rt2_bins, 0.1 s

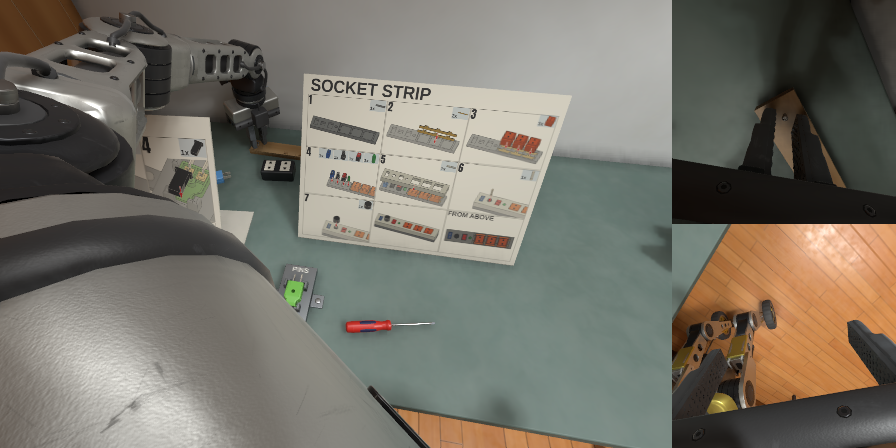R 270 -354 1140, 0 0 -100, 0 -100 0, 110. L 402 650 829, 1 12 -99, 99 -13 0, 16. Base. Head 46 53. Camera 92 53 1331, 42 43 -80, 72 -70 0

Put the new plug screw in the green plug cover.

0 128 128 128 128 128 128 0 128 127 128 129 127 128 254 128 128 128 128 128
